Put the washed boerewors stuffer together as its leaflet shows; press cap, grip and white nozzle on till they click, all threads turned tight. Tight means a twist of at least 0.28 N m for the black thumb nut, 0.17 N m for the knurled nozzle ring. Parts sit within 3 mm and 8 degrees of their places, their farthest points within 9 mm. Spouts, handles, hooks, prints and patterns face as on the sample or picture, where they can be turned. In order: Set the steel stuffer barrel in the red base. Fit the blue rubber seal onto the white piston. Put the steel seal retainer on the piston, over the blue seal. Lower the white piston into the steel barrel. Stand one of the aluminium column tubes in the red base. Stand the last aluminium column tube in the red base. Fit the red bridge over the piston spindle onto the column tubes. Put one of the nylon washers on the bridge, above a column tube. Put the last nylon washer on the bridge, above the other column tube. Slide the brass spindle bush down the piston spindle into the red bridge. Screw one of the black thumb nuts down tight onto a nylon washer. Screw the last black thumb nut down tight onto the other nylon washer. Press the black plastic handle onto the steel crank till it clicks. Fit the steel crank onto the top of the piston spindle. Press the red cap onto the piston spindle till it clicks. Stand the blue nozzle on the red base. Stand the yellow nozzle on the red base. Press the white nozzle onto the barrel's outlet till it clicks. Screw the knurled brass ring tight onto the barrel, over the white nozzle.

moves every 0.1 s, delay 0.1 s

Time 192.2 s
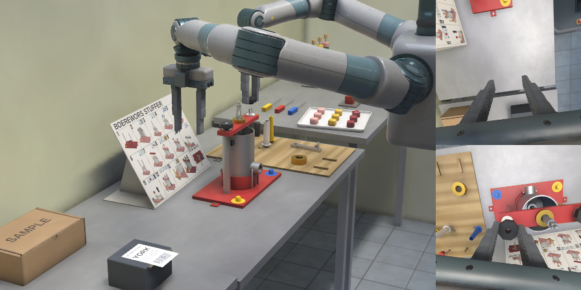C519 R527660815500600500433500426038e597585863 L481650705500600500589500454057e523580630

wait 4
R502500501
hold
R502499502
R502499501e499496498
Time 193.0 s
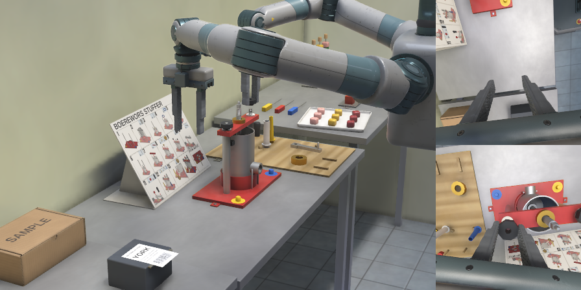C519 R527661815500600500433500426038e598586864 L481650705500600500589500454057e523580630

Re499496498
hold
hold
hold
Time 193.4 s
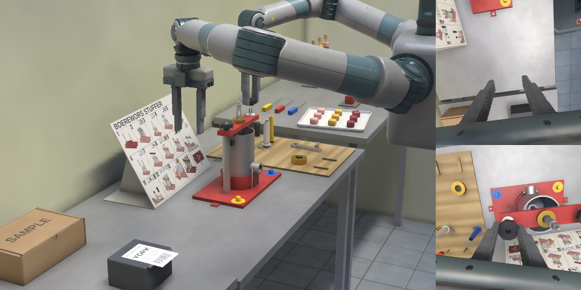C519 R527661816500600500433500426038e598584864 L481650705500600500589500454057e523580630

R501500501
R501502501
R502504500
R502505500
R502506500
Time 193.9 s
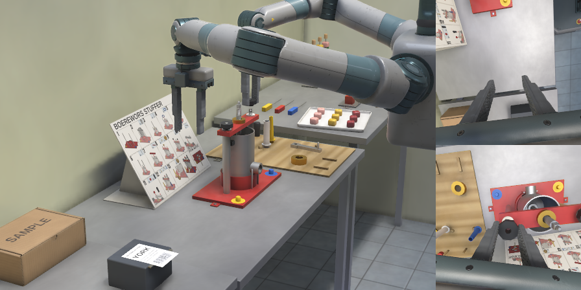C519 R527661816500600500433500426038e598585864 L481650705500600500589500454057e523580630

R501506500
R501506500
R501506500
R502506501
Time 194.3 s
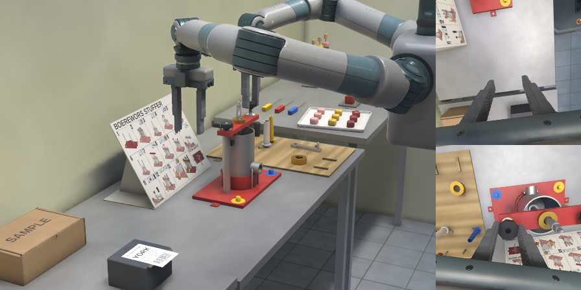C519 R527664816500600500433500426038e597586864 L481650705500600500589500454057e523580630

R502506501
R501506501
R501506500
R501505500
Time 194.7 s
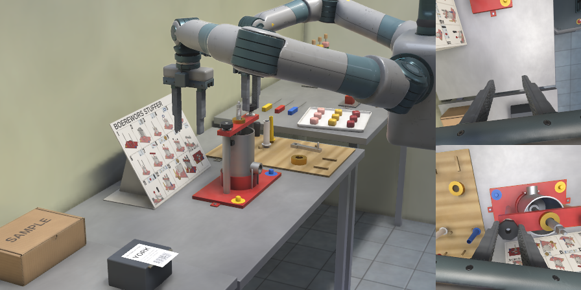C519 R527666816500600500433500426038e597587864 L481650705500600500589500454057e523580630

R502504500
R502503500
R501502500
R501501500
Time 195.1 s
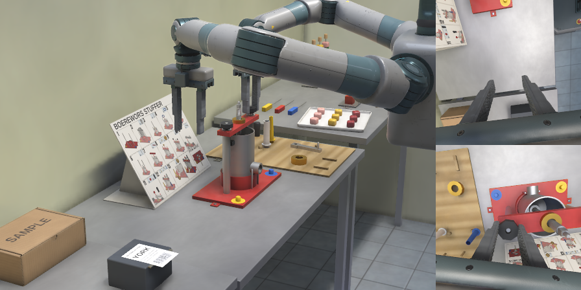C519 R527668816500600500433500426038e597588864 L481650705500600500589500454057e523580630

hold
hold
R501501500500522500500
R501501500500545500500
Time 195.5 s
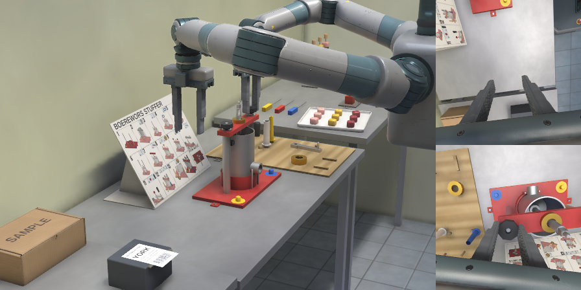C519 R527668816500600500432500426038e597588864 L481650705500600500589500454057e523580630

R501501500500563500500
R501501500500570500500e498491495
R501501500500572501500
R502501500500572501500
